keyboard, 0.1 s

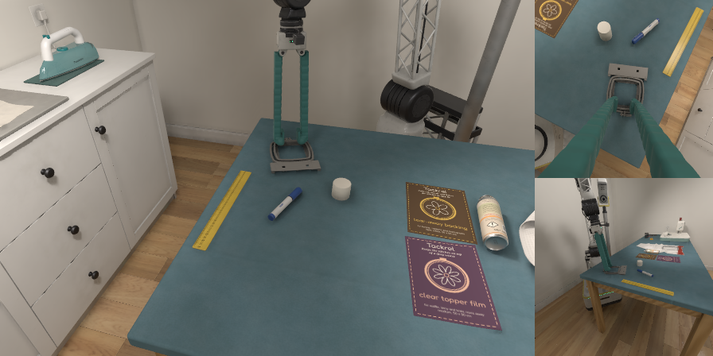R 69 576 997, 1 99 -15, -100 0 -9, 40. Camera 613, 0 60 80, 100 1 0

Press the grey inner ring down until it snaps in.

> a1 r4 w9 x10
